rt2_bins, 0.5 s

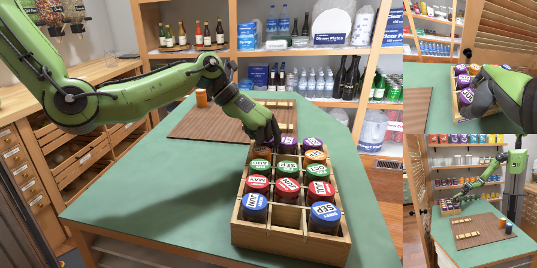R 536 -502 982, 34 2 -94, 12 -99 2, 35, tips 15 12 124, 15 81 125, 7 44 68, -10 41 61. Base. Camera 115 -877 1293, 48 75 -46, 82 -57 -8

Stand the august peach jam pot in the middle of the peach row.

0 140 174 156 128 130 156 163 128 130 128 128 128 128 128 128 131 128 128 130 128 128 128
